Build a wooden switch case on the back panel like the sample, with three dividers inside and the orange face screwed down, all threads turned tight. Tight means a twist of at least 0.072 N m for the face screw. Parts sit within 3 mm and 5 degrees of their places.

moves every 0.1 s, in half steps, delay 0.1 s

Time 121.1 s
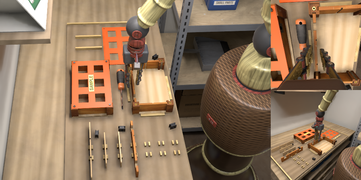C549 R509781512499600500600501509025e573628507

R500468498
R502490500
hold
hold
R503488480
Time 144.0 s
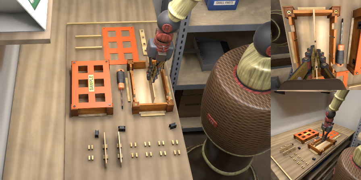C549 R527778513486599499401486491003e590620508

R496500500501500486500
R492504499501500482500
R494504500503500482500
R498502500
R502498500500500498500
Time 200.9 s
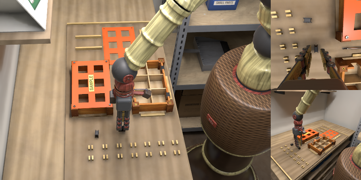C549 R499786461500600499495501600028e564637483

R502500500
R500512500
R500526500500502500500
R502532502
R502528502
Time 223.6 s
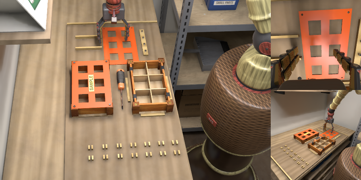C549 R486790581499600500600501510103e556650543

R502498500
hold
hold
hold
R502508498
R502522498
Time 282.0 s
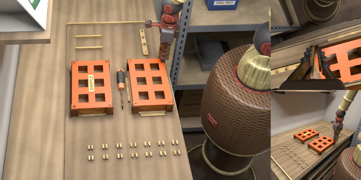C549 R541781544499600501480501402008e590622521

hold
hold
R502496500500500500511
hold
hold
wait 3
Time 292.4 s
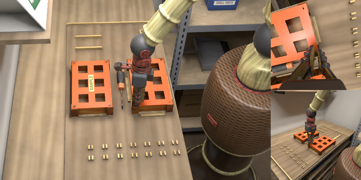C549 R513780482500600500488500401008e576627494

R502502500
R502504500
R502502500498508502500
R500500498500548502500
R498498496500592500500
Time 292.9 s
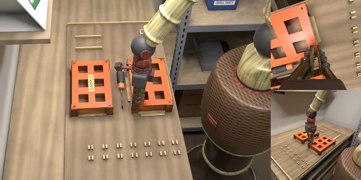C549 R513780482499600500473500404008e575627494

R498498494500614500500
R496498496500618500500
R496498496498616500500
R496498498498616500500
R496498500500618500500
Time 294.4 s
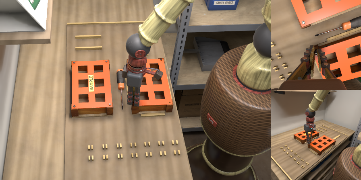C549 R509780484500600500552500586008e573628494

R506498504500616500500
R508498505500618500500
R508498503500618500500
R508498501500616500500
R508498499500616500500
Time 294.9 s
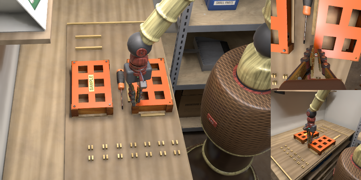C549 R511780485500600499600500493008e574628495

R508498499502616500500
R508500497502618500500
R506500494500618502500
R504500494500608502500
R502500496500568500500
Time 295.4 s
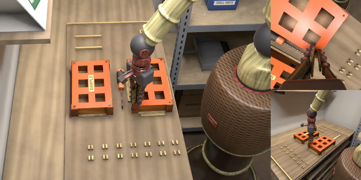C549 R513781484499600500550500414008e575627494

hold
hold
hold
R500498500500500502507
hold
R500498502498498500500
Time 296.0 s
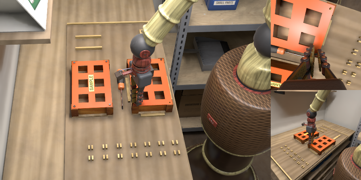C549 R513781483499600500540501408008e575627494

hold
hold
hold
hold
hold
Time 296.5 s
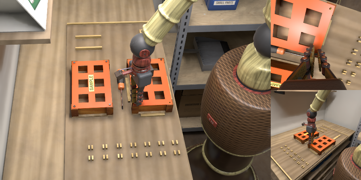C549 R513781483500600499541500409009e575627494

R502500500
hold
R502496502500474500500
R500494504500426500500
R496494504500394500500
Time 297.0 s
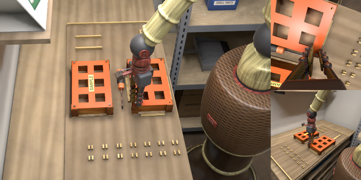C549 R512781484500600500563500422015e575627495

R496496504500384500500
R496496502500382502500
R496496502500382502500
R496496500500382500500
R496498498500382500500
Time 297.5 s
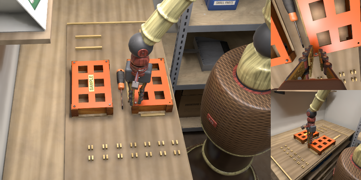C549 R511780484499600500600501510015e574628495

R496498498500382500500
R498498496500382500500
R498496496500382500500
R500496494500382500500
R500496494500382500500
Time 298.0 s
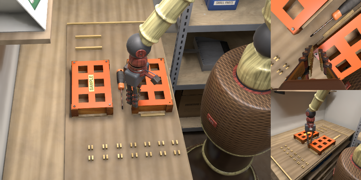C549 R509780483500600500535500594015e573628494

R502498494500382500500
R504498494500382500500
R504498496500382500500
R506496496500382500500
R508496497500382500500
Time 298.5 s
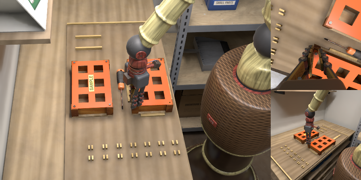C549 R510781481500600500431500573015e573628493

R508496499500382500500
R508498501500382500500
R508498501500382500500
R508498503500382500500
R508496503500382500500
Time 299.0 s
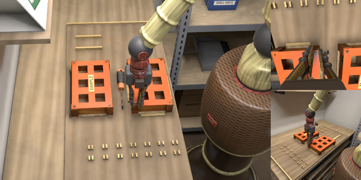C549 R511780481500600500405500470015e574628493

R508496505500382500500
R506498506500382500500
R504498506500384500500
R504498506500410500491
R502498504500456500500
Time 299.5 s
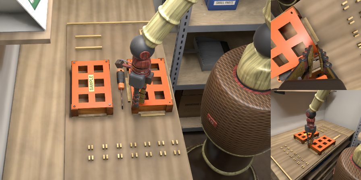C549 R512781482500600500482500402015e575627494

hold
hold
hold
hold
hold
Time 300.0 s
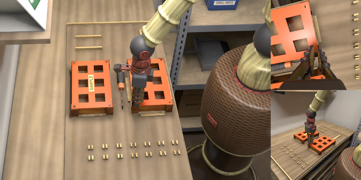C549 R512781483500600500492500400009e575627494

hold
R502496498500526500500
R502496496500574500500
R500496494500606502500
R500496494500616502500
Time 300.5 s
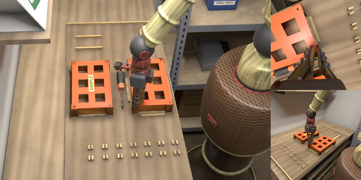C549 R512781482500600500457500410008e575627493

R498496496498618500500
R496496496498618500500
R494496498500618500500
R494496500500618500500
R496496500500618500500
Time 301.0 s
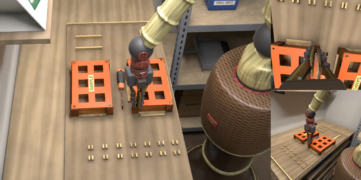C549 R511781481500600500400500498008e574628493

R496496502500618502500
R496496502500618502500
R498496504500618500500
R498496506500618500500
R500496506500618500500
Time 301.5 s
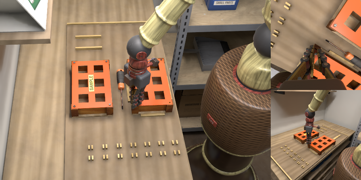C549 R510781482500600500454500589008e573628494

R500496506500618502500
R502496506500618502500
R502496506500618500500
R504496506500618500500
R506496506500618500500
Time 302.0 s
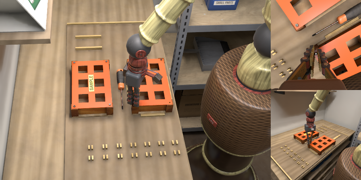C549 R510781483500600500560500580008e573628494

R506496504500618502500
R508496503502618500500
R508496503502618500500
R508496501500618500500
R508496501500618502500
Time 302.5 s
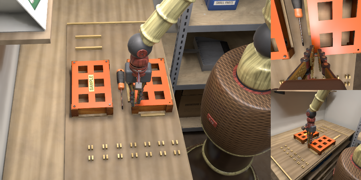C549 R511781484500600500598500482008e574628495

R508496499500618500500
R506496496500618500500
R506496498500592500500
R504496500500544500500
hold
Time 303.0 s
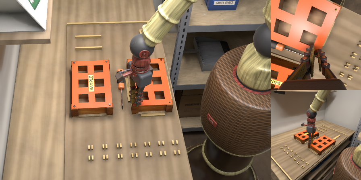C549 R512781483500600500541500409008e575627494

hold
R502496500500500500507
hold
hold
hold
hold
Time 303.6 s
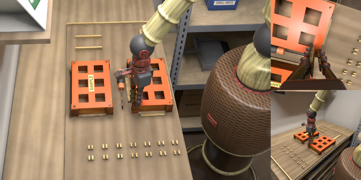C549 R512781483500600500540500408015e575627494

hold
hold
R502496502
R502494502500492500500
R502492502500450500500
R500494504500406500500
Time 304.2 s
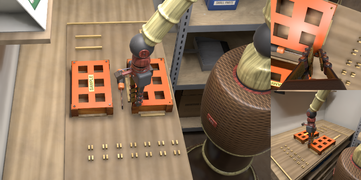C549 R512780483500600500554500416015e575627494

R498496506500388500500
R496498504500384500500
R494498502500382500500
R496496500500382500500
R496496500498382500500
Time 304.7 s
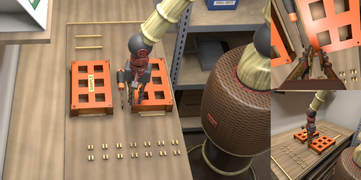C549 R511780484500600500600500509016e574628495

R498496498498382500500
R498498498500382500500
R498498496500382500500
R498496494500382500500
R500496494500382500500
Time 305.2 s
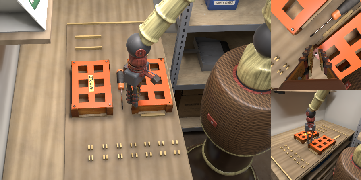C549 R509780483500600500525500597015e573628494

R502496494500382500500
R502498494500382500500
R504496494500382500500
R506498496500382500500
R506496496498382500500
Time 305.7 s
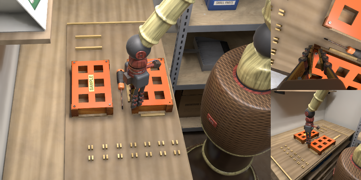C549 R510780481500600500432500573015e574628493

R508496497498382500500
R508496499500384502500
R510498501500384502500
R508498503500382500500
R508498503500382500500
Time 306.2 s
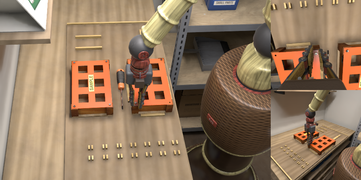C549 R512780481500600500404500472016e575627493

R506498504500382500500
R506498506500382500500
R506498506500382500500
R506498506500390500500
R504500504500432502500
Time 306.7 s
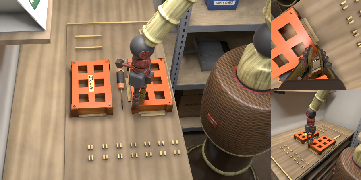C549 R513780482500600500481500402015e575627494

R502500502500476502491
hold
R502498500
hold
hold
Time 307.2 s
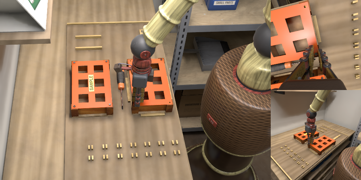C549 R513781482499600500491500400009e575627494

hold
R502496500500508500500
R502496498500550500500
R500496496500594500500
R498496496500614500500
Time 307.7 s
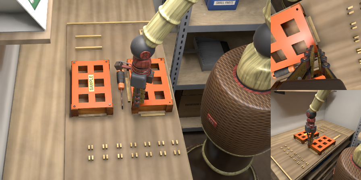C549 R512781482499600500456500410008e575627494

R498496496500618500500
R496496496500618500500
R496496498500618500500
R496496500500618502500
R496496500500618502500
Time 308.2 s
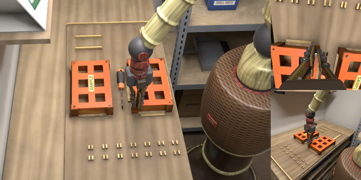C549 R511781481500600500401500511008e574628493

R496496502498618500500
R496496504498618500500
R498496504500618500500
R498496504502618500500
R500496506500618500500
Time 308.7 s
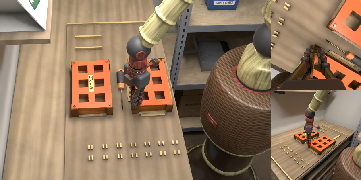C549 R510781482500600500455500590008e573629493

R500496506500618502500
R502496506500618500500
R502496506500618500500
R504496506500618500500
R506496506500618502500
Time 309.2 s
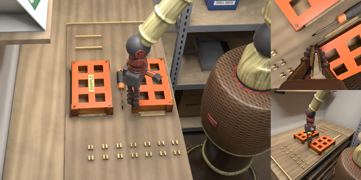C549 R510781483500600500561500579008e573628494

R506498504500618500500
R508498503500618500500
R508498503502618500500
R508498501502618500500
R508498499500618500500
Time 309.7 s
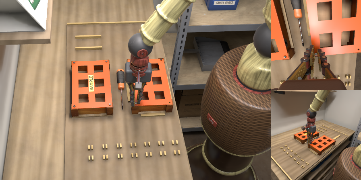C549 R511781484500600500598500481008e574628495

R508498499500618500500
R506498496500618500500
R506498496500610500500
R504498498500568502500
R502498500500524502500
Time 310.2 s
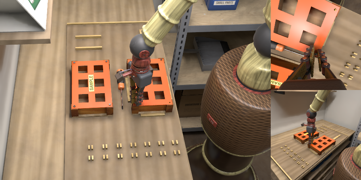C549 R512781483499600500541500409008e575628494

R502498500500504500500
hold
R502498502500500500507
hold
hold
hold
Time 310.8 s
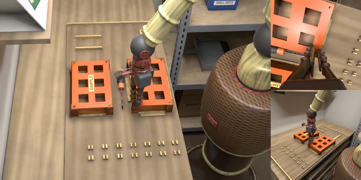C549 R512781483499600500539500408009e575628494

hold
hold
R502496500
hold
R502494500500492500500
R500492502500450500500
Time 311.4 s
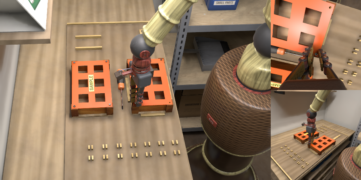C549 R512781483500600500541500409015e575627494

R498494504500406500500
R498496506500386500500
R496498504500382500500
R496496502500382500500
R496496502500382500500
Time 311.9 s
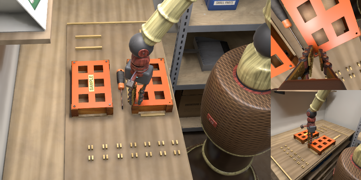C549 R511780484499600500599501486015e575628495

R496496500500382500500
R496498498500382500500
R496498496500382500500
R498496496500382500500
R500496494500382500500
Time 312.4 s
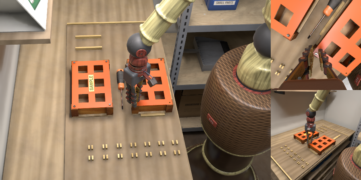C549 R509780483500600500547500589015e574628494

R500496494500382500500
R502498494500382500500
R502498494500382500500
R504498494500382500500
R506496496500382500500
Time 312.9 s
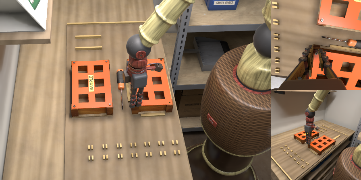C549 R509780482500600500450500587015e573628494

R508496497500382500500
R508496499500380500500
R508498499500380500500
R508498501500382500500
R508498503500382500500
